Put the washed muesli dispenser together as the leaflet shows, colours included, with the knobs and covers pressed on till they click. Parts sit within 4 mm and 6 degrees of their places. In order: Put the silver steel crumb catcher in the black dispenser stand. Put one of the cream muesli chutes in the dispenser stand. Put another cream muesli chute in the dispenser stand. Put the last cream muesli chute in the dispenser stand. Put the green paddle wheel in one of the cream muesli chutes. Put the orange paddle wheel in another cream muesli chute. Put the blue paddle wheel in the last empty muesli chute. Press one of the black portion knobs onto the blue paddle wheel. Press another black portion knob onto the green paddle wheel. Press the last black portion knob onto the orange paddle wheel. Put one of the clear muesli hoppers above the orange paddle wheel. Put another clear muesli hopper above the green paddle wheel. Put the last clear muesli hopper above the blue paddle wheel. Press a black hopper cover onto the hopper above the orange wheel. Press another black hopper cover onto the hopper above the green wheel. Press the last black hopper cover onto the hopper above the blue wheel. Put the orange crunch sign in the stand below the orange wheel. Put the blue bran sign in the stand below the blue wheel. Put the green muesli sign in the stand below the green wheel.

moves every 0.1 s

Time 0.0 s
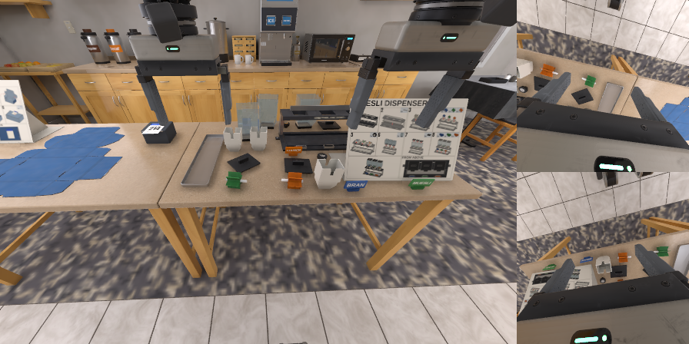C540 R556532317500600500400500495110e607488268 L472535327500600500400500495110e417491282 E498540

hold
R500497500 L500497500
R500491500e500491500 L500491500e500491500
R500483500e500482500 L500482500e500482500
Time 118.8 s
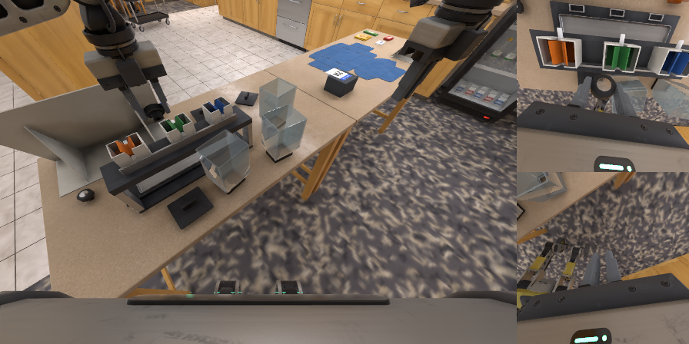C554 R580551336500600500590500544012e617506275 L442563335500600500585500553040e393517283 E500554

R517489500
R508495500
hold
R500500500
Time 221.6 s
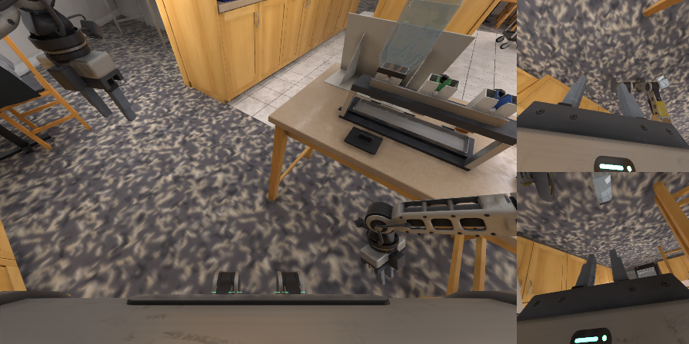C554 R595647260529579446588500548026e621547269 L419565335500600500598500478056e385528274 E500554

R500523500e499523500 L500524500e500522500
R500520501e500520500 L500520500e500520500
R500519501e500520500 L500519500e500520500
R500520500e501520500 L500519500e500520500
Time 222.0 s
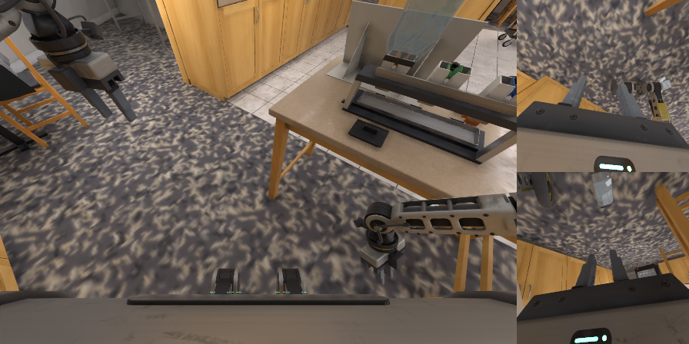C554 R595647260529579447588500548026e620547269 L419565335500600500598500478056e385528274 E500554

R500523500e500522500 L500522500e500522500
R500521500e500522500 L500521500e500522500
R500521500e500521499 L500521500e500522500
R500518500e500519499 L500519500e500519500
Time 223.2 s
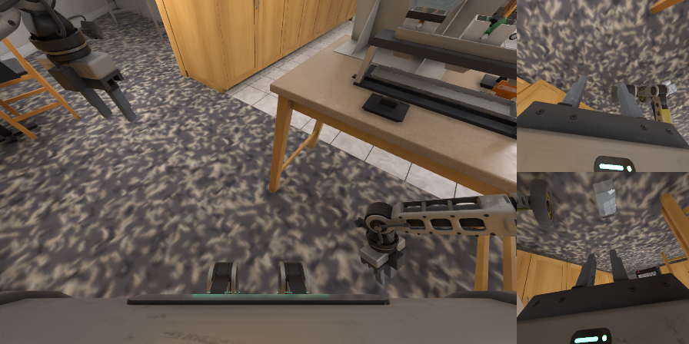C554 R595648260529579447588500548026e620548269 L419565335500600500598500479056e385528274 E500554

R500521500e500520500 L500521500e500520500
R500520500e500520500 L500520500e500520500
R500519500e500520500 L500520500e500520500
R500519500e500520500 L500519500e500520500
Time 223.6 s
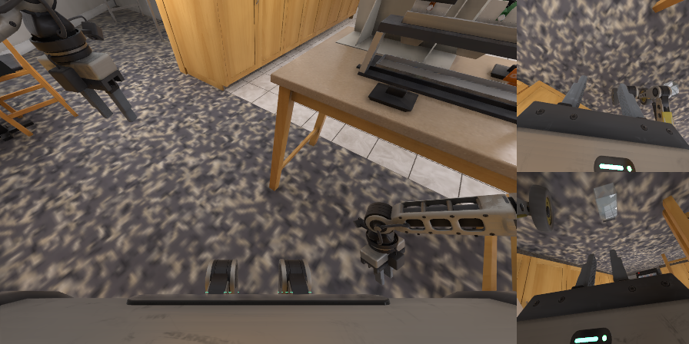C554 R595647260529579447588500548026e620548269 L419565335500600500598500478056e385528274 E500554

R500519500e500520500 L500519500e500520500
R500521500e500521500 L500520500e500520500
R500522500e500522500 L500522500e500521500
R500523500e500522500 L500523500e500522500
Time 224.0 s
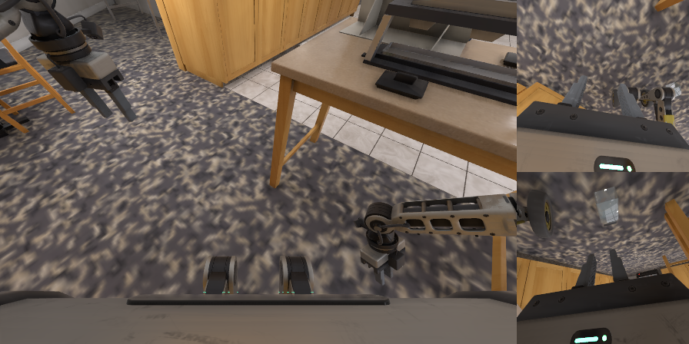C554 R594647260529579447588500548026e620547269 L419565335500600500598500478056e385528274 E500554

R500520500e500521500 L500521500e500522500
R500520500e500520500 L500520500e500521500
R500520500e500520500 L500520500e500520500
R500520501e500520500 L500520500e500520500
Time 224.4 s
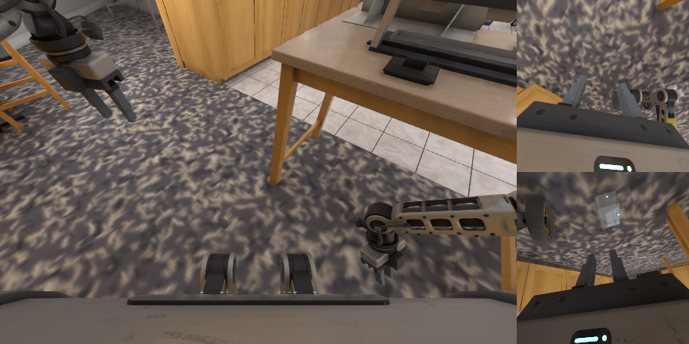C554 R594647260529579447588500548026e620548269 L419565335500600500598500478056e385528274 E500554

R500520501e500520500 L500520500e500520500
R500520500e500520500 L500520500e500520500
R500520500e500520500 L500520500e500520500
R500520500e500520500 L500520500e500520500
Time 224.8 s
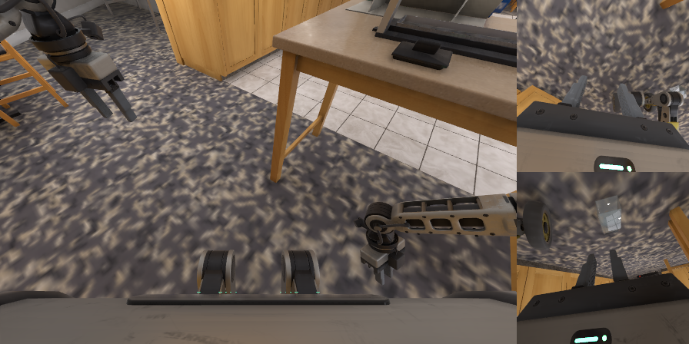C554 R595647260529579447588500548026e620548269 L419565335500600500598500478056e385528274 E500554

R500520500e500520500 L500519500e500520500
R500520500e500520500 L500520500e500520500
R500520500e500520500 L500520500e500520500
R500518500e501519499 L500519500e500519500
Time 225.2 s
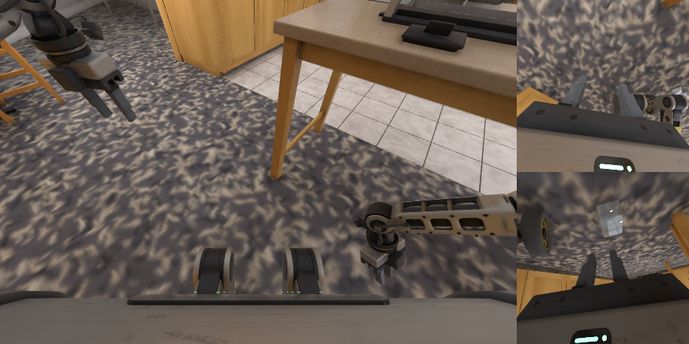C554 R595647260529579447588500548026e620548269 L419565335500600500598500478056e385528274 E500554

R500515500e502518498 L500516500e500519501
R500512500e502515498 L500512500e501516501
R500509500e501510499 L500509500e500511501
R500506500e500506500 L500505500e500506500
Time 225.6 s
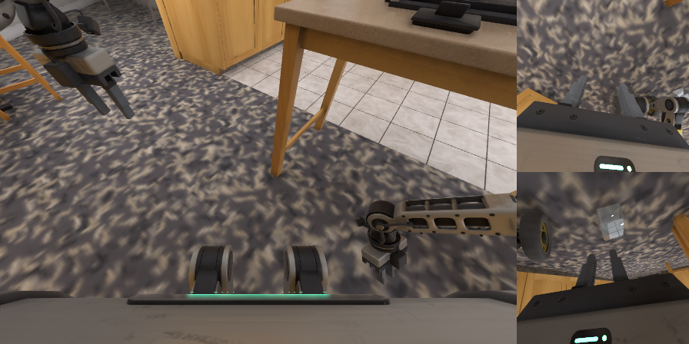C554 R594645260529579447588500548026e621547268 L419563335500600500598500478056e385529275 E500554

L500503500
hold
hold
R500503500 L500504500
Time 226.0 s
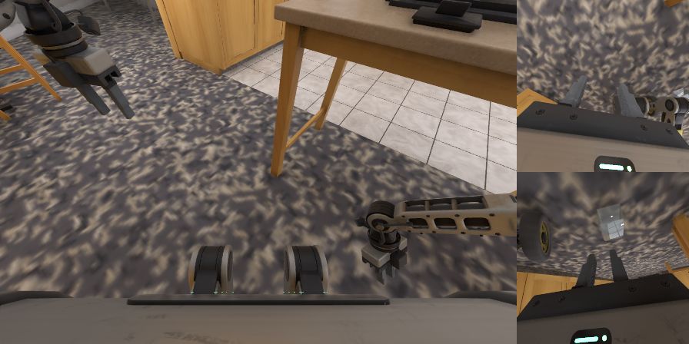C554 R595646260529579447588500548026e621548268 L419563335500600500598500478056e385529275 E500554

R500509500e500509500 L500509500e500508500
R500514500e500515500 L500514500e500514500
R500514500e501514500 L500514500e500515500
R500507500e500508500 L500507500e500508500
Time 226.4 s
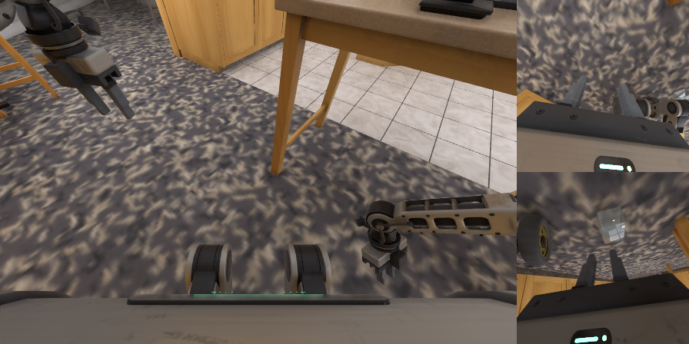C554 R595645260529579447588500548026e621547268 L419563335500600500598500478056e385528275 E500554

hold
hold
hold
hold
R502506495
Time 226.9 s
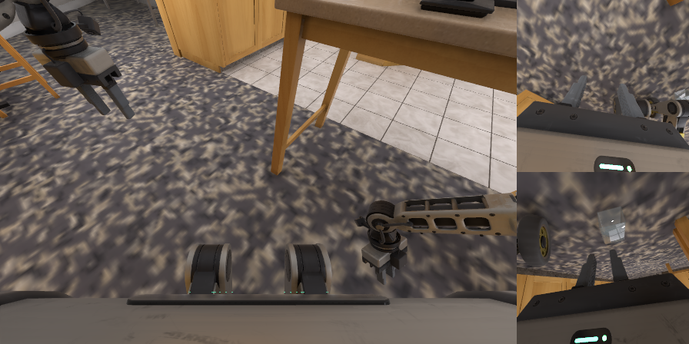C554 R595645260529579447588500548026e621547268 L419563335500600500598500478056e385529275 E500554

R504512490
R506517485
R507521481
R508523479e499513491
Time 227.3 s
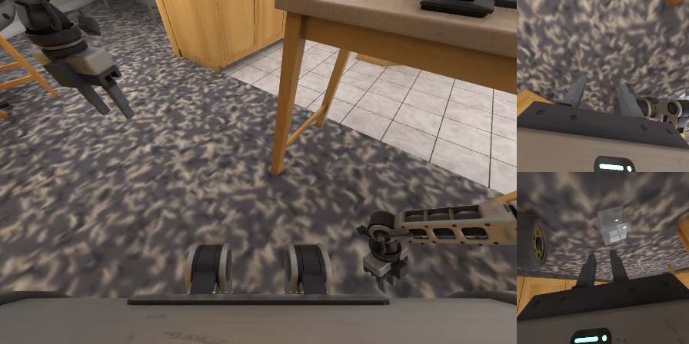C554 R597652254529579446588500548026e621551267 L419563335500600500598500478056e385529275 E500554

R508523478e499514490
R509523479e498513492
R508523479
R508523479
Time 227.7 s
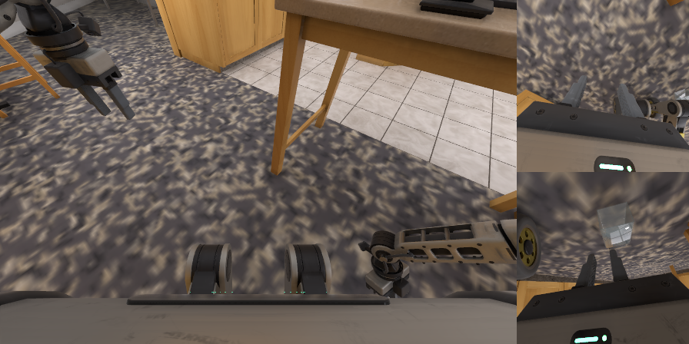C554 R601663245529579446588500548026e620557264 L419563335500600500598500478056e385529275 E500554

R508524480
R506526485
R504528490
R502530495
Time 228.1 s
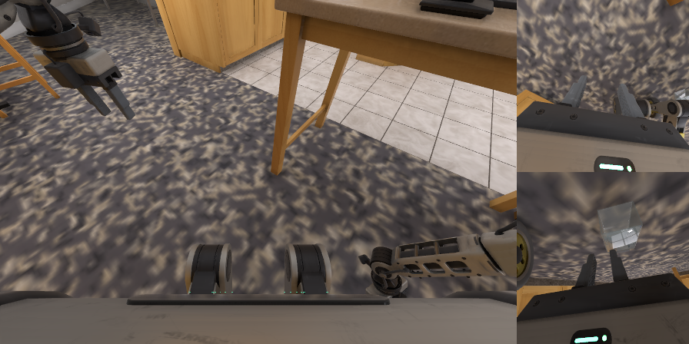C554 R603674238529579446588500548026e616564263 L419563335500600500598500478056e385529275 E500554

R500530499
R499525500
R500518500
R500510500
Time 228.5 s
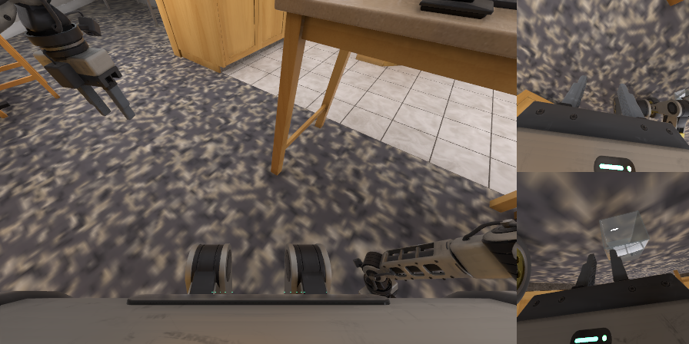C554 R603685237529579446588500548026e610573263 L419563335500600500598500478056e385529275 E500554

hold
hold
hold
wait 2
R503508496
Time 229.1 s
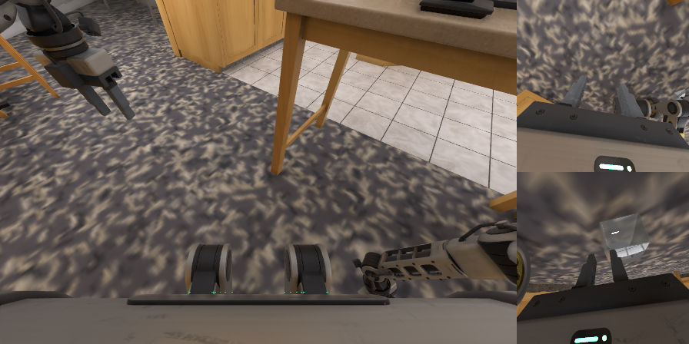C554 R603685237529579447588500548026e609573263 L419563335500600500598500478056e385529275 E500554

R505516490
R507523485
R509526483
R510527482
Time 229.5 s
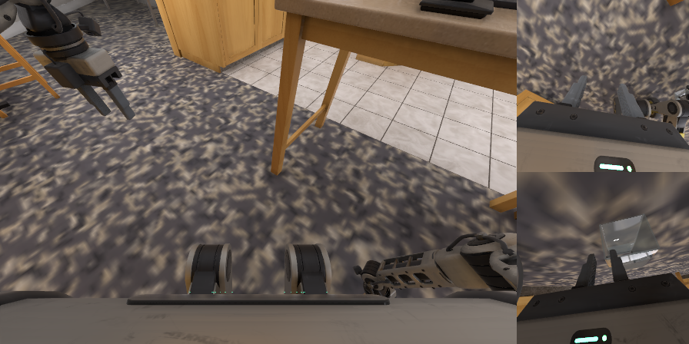C554 R606694232529579446588500548026e604580259 L419563335500600500598500478056e385529275 E500554

R510527482
R509525483
R508522484
R506515490
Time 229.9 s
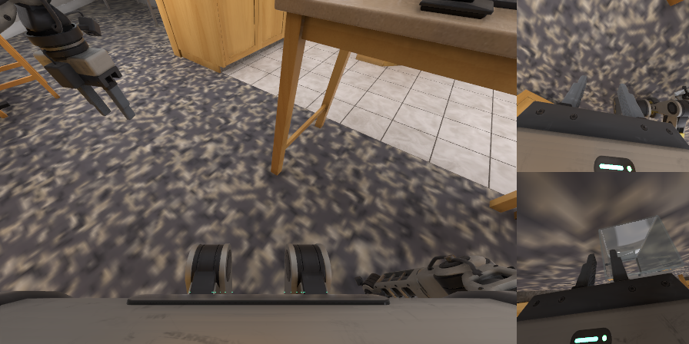C554 R610705224529579446588500548026e595590251 L419563335500600500598500478056e385529275 E500554

R503508495
R501503499
hold
R500500500
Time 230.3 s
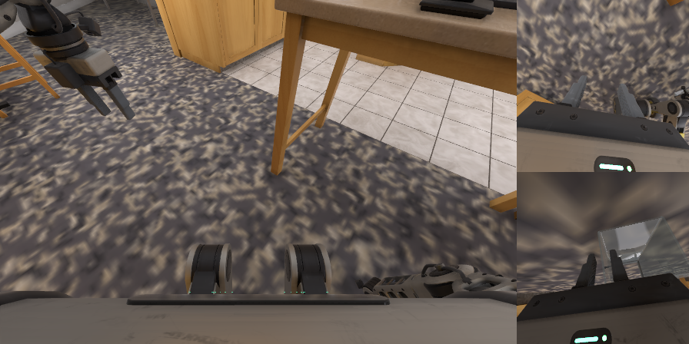C554 R611707223529579447588500548026e592592249 L419563335500600500598500478056e385529275 E500554

R500500500500500500474
hold
hold
hold
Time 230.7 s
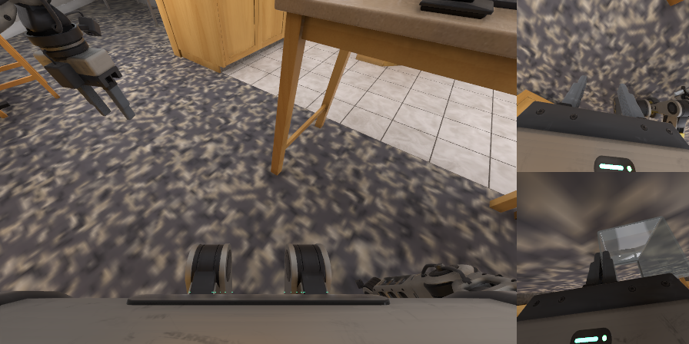C554 R611707223529579447588500548003e592592249 L419563335500600500598500478056e385529275 E500554

hold
hold
R500496500
R500492500
R502486500
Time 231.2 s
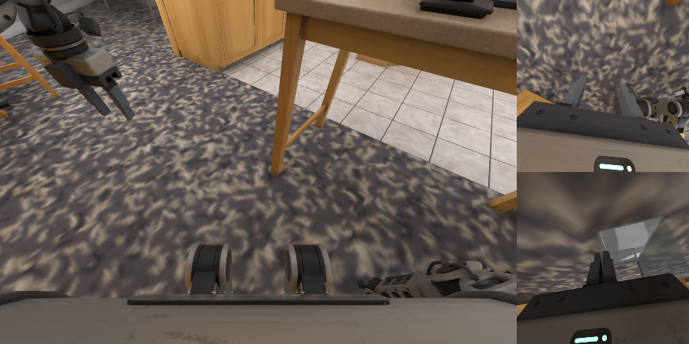C554 R611705223529580447588501548003e595590251 L419563335500600500598500478056e385529275 E500554

R500482500
R501477500
R500475500
R500472499e522477511
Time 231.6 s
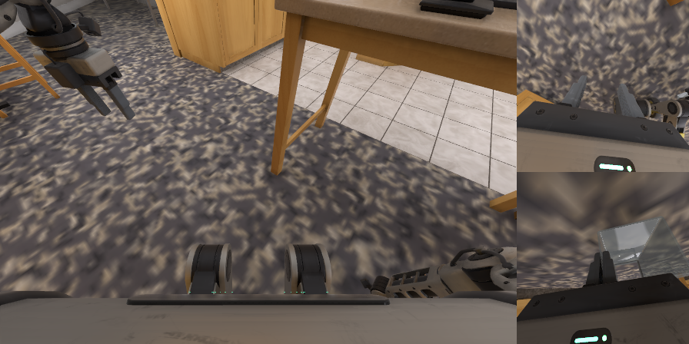C554 R611695223529580447587500548003e605581255 L419563335500600500598500478056e385529275 E500554

R500471499e523476506
R501470500e524476498
R499471503
R496473509
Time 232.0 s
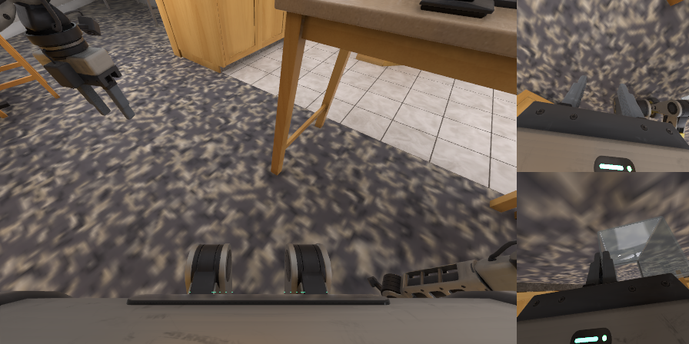C554 R611683224529580447588500548003e615571256 L419563335500600500598500478056e385529275 E500554

R493475516
R491476521
R490477522
R490477522
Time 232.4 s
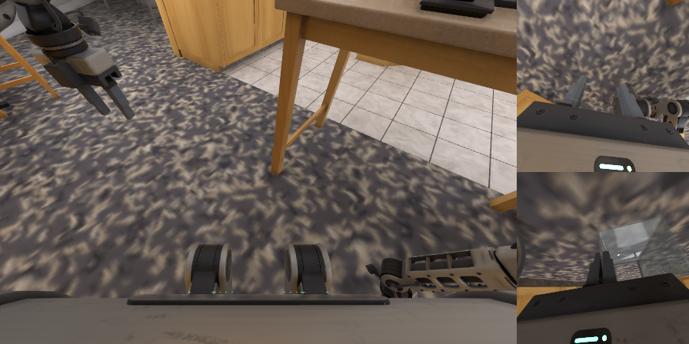C554 R607672233529580447588501548003e619563258 L419563335500600500598500478056e385529275 E500554

R490477523
R490477524
R490478523
R490477522
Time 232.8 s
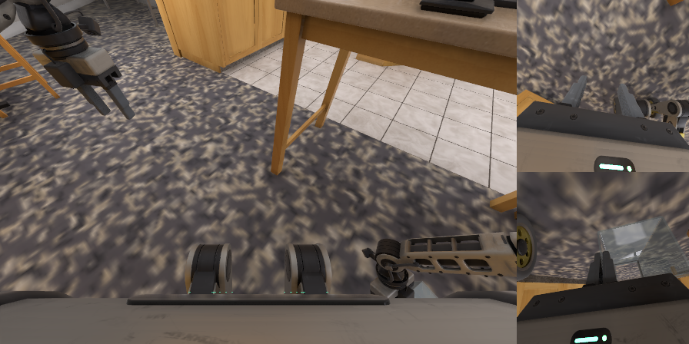C554 R602663243529580447588501548003e621557259 L419563335500600500598500478056e385529275 E500554

R490477523
R490477523
R490477523
R490477523
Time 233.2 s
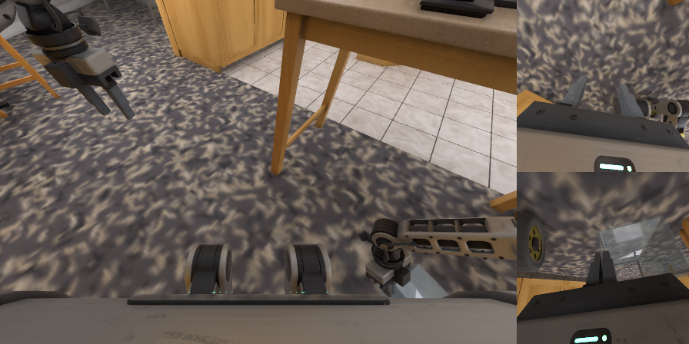C554 R598652253529580447588501548003e623553261 L419563335500600500598500478056e385529275 E500554

R490478522
R492482518
R495488513
R497494507
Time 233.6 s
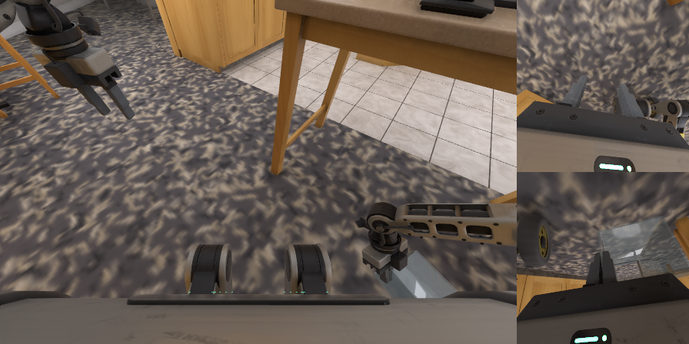C554 R595646260529580447588501548003e623551263 L419563335500600500598500478056e385529275 E500554

hold
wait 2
R500499500 L500499500
R500496500e499495504 L500497500e500498500
R500493500e499492504 L500494500e500494500
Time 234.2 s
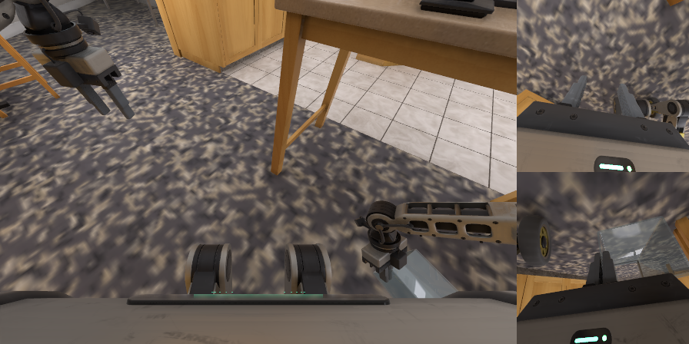C554 R594645260529580447588501548003e622550264 L419563335500600500598500478056e385529275 E500554

R500490500e499490502 L500491500e500490500
R500487500499500499500e499488500 L500487500e500487500
R500483500e499484501 L500484500e500484500
R500481500e500481501 L500482500e500481500
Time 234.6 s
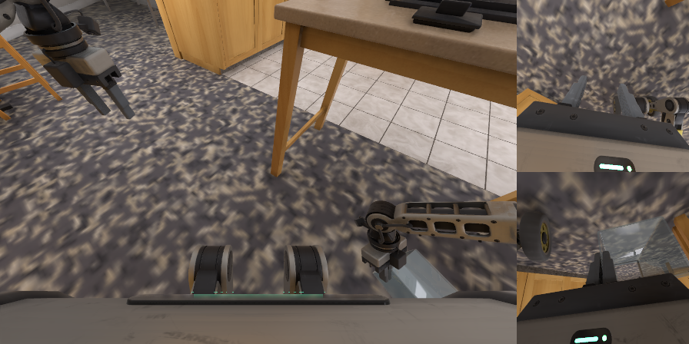C554 R594646260529579446588501548003e622550264 L419563335500600500598500479056e385529275 E500554

R500478500e501479500 L500479500e500479500
R501474500e502477499 L500475500e500478501
R501476500e501478499 L500476500e501480501
R500477500e501478499 L500477500e500479500
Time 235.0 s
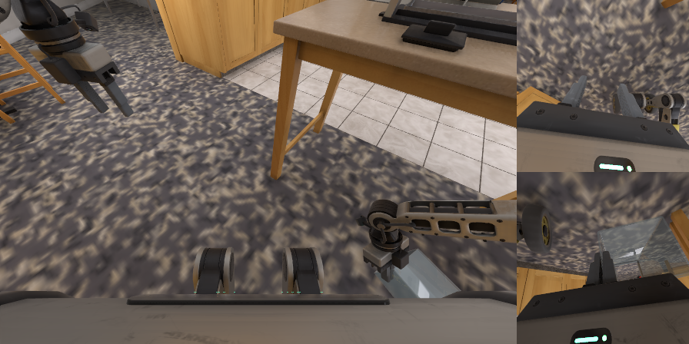C554 R595644260529579446588501548003e623549264 L420561335500600500598500478056e386528275 E500554

R500479500e500479500 L500479500e500479500
R500478500e500478500 L499479500e500479500
R500478500e500478501 L500479500e500478500
R500478500e500478501 L500479500e500478500
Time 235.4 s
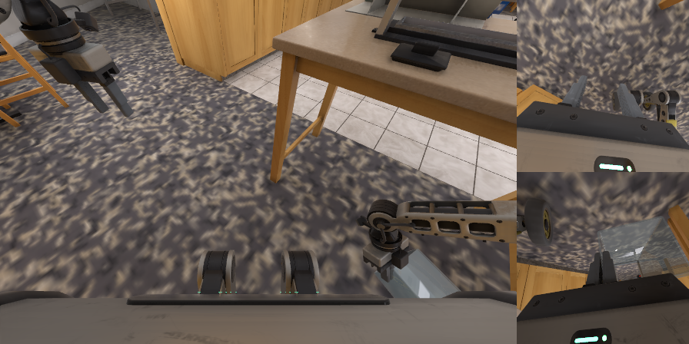C554 R595644260529579446588501548003e623549264 L419561335500600500598500478056e386528275 E500554

R500478500e500479500 L500479500e500479500
R500478500e500478500 L499478500e500479500
R500478500e500478501 L500478500e500478500
R500479500e500479501 L500479500e500479500
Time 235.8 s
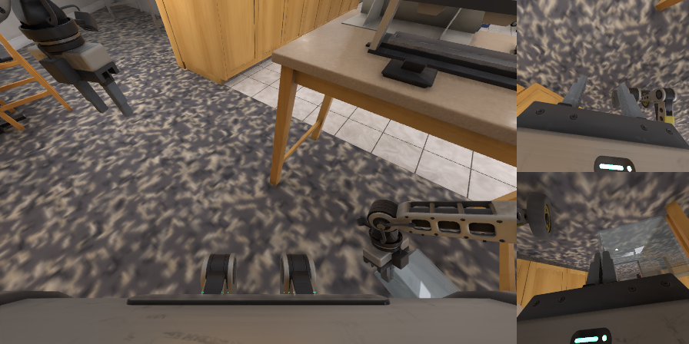C554 R595644260529579446588501548003e623549264 L419561335500600500598500478056e386528275 E500554

R500479500e500480501 L500480500e500480500
R500481500e500481501 L500482500e500481500
R500482500e500482500 L500482500e500482500
R500481500e500481500 L500481500e500481500
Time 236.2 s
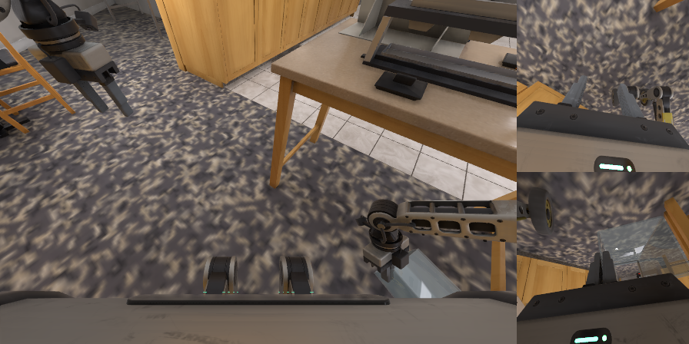C554 R594644260529579446588501548003e623549264 L419561335500600500598500479056e386528275 E500554

R500480500e500480500 L500481500e500480500
R500479500e500479501 L500481500e500479500
R500479500e500479501 L500480500e500480500
R500480500e500480501 L500480500e500480500
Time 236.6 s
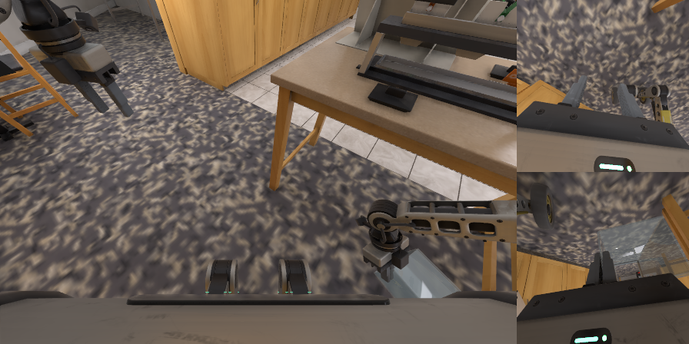C554 R594644260529579446588501548003e623549264 L419561335500600500598500478056e386528275 E500554

R500480500e500480500 L500480500e500481500
R500478500e500479500 L499478500e500479500
R500478500e500478500 L500479500e500478500
R500478500e500478501 L500479500e500478500
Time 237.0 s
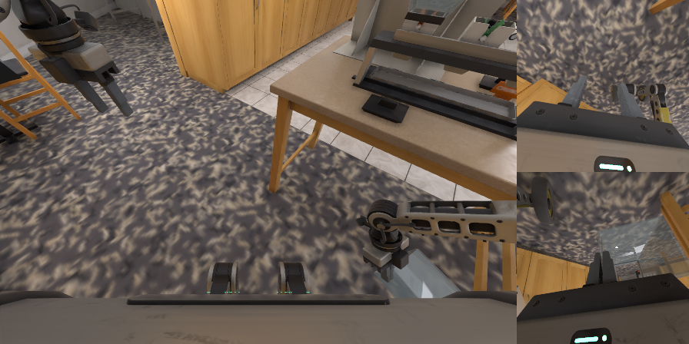C554 R594644260529579446588501548003e623549264 L419561335500600500598500478056e386528275 E500554

R500479500e500479501 L500480500e500479500
R500480500e500480501 L500480500e500480500
R500479500e500480500 L500479500e500480500
R500478501e500479500 L500478500e500479500
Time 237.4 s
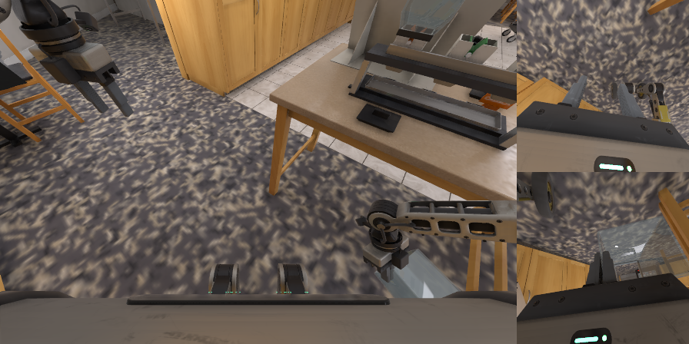C554 R594644260529579446588501548003e623549264 L419561335500600500598500479056e386528275 E500554

R500478500e500478500 L500479500e500479500
R500477500e500477500 L500478500e500478500
R500477500e500477501 L500477500e500477500
R500478500e500478501 L500479499e500478499
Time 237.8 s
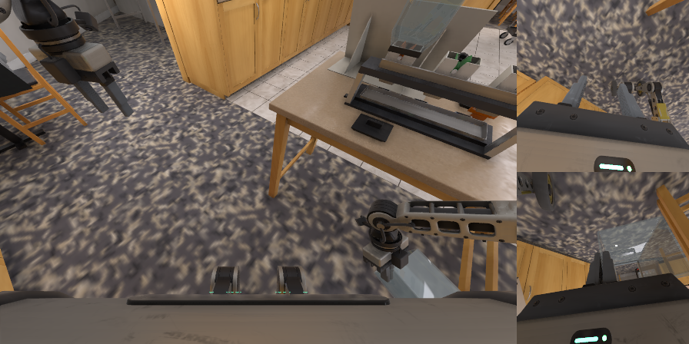C554 R594644260529579446588501548003e623549264 L420561335500600500598500478056e386528275 E500554

R500479500e500479501 L500480500e500479499
R500480500e500480501 L499480500e500480500
R500480500e500480500 L500480500e500481500
R500478500e500479500 L500479500e500479500
